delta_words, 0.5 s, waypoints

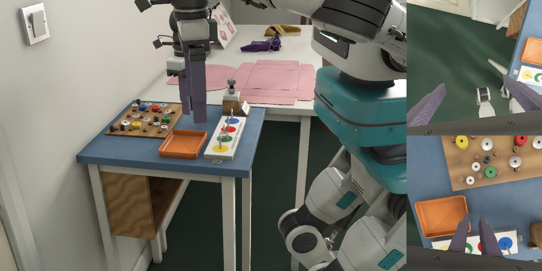R -63 476 1135, 1 100 0, 51 0 86, 21. L -27 303 754, 0 100 0, -12 0 99, 128. Base. Camera 561, -2 45 89, 100 4 0

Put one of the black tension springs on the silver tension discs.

R left 108 down 20 away 78 cw 9 tipleft 1 L right 0 B500500500
